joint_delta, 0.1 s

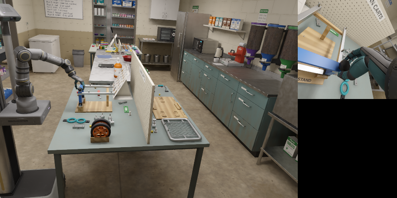R joints 85 11 120 122 -52 55 86, 419 126 207, -1 -1 -100, 92 -40 -1, 39, tips 13 13 104, 18 65 105, 3 65 105. Torso joints 581. Base. Camera 634 -1554 831, 19 90 -38, 98 -18 8

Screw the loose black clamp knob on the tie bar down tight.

R492706468561410390184500t500500500i500500500m500500500 T501 B500500500
